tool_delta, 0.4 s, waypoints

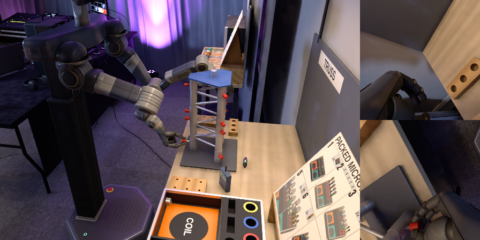R 2 800 1211, 98 18 8, -15 95 -29, 6, tips 15 36 124, 24 59 126, 6 54 125, -10 43 56, -22 42 51. L 228 669 1462, 8 91 41, -98 1 18, 19, tips 15 -29 124, 23 -64 125, 6 -63 125, -10 -40 66, -22 -39 60. Base. Camera 861, -1 49 87, 100 2 0

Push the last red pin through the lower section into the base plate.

R503499510500500500494t504512496i498490496m500499499r500500500l500500500 L500500500500500500499t500500500i500500500m500500500r500500499l500500500 B500500500
